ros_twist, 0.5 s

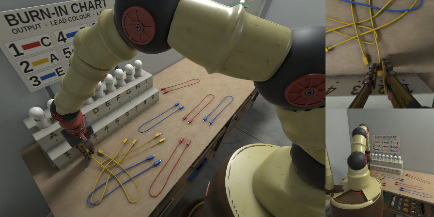R 713 74 46, 5 -1 -100, 30 96 0, 12. Base. Camera 279 290 688, 28 -66 -70, -91 -41 2

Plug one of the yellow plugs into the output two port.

twist: {linear: {x: 0.018, y: -0.002, z: 0.003}, angular: {x: 0.00, y: 0.00, z: 0.01}}
gripper: {position: 0.000}
cmd_vel: {linear: {x: 0.000, y: 0.000}, angular: {z: 0.000}}
